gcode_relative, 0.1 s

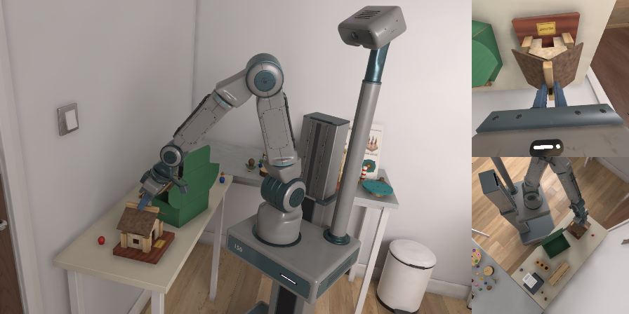R 357 -331 158, 23 -40 -89, 87 50 0, 13. Base. Camera 953 547 758, -71 -60 -37, -67 74 9

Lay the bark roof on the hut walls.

G91 G1 X0.1 Y0.0 Z-2.6 A0.0 B0.0 C0.0 S0.2
